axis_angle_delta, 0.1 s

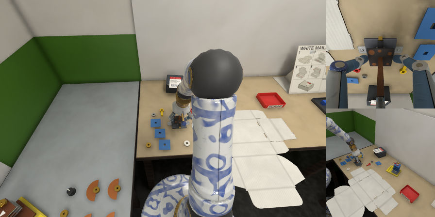R 518 -90 53, 28 -5 -96, 64 76 14, 65, tips 0 -41 146, 35 20 147, -35 20 147. Base. Head -15 47. Camera 17 131 691, 66 -17 -73, -26 -97 0

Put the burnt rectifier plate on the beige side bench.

position: 0.0 0.0 0.0; gripper: 4.4; thumb: 0.0 1.2 0.0; index: -1.0 -0.6 0.0; middle: 1.1 -0.6 0.0
